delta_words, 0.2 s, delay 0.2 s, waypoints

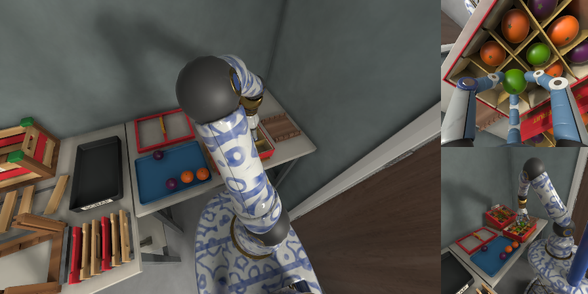R 103 593 457, 0 100 0, -60 0 80, 39, tips 0 -28 146, 24 14 146, -24 13 146. Base. Head -16 56. Camera 672, 0 83 56, 100 0 0

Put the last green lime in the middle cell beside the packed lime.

R right 3 down 22 tipaway 0 close 15t500507497i491495496m509496496 B500500500 E499500
